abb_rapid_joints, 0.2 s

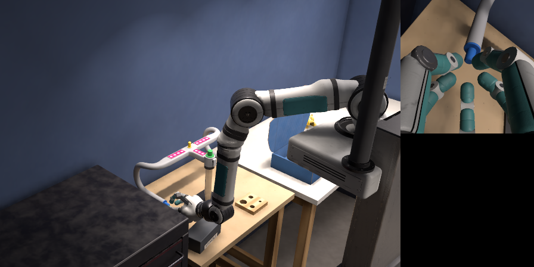R joints -46 91 86 41 -64 107, 570 322 84, 91 9 -41, -3 -96 -28, 28, tips 0 -22 147, 21 -6 146, 13 17 146, -13 18 147, -21 -7 146. Torso joints 970. Base. Camera -636 1321 1251, 65 -60 -47, -66 -75 4
MoveAbsJ [-46.5,91.5,86.1,41.3,-64.2,106.5], vmax, fine, tool0;
g_MoveTo 27.7;
Set_thumb [0.0,-22.0,146.6];
Set_index [20.9,-6.2,145.7];
Set_middle [12.5,17.3,146.2];
Set_ring [-13.0,18.1,146.7];
Set_little [-21.1,-6.9,146.5];
Set_torso [970.3];
Set_base [0.0,0.0,0.0];

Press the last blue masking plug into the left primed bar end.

MoveAbsJ [-46.8,91.3,86.5,41.6,-64.5,106.7], vmax, fine, tool0;
g_MoveTo 27.8;
Set_thumb [0.0,-22.5,146.0];
Set_index [20.6,-7.1,146.5];
Set_middle [12.8,17.8,146.1];
Set_ring [-13.2,18.2,146.5];
Set_little [-21.1,-6.9,146.2];
Set_base [-0.1,0.0,0.0];
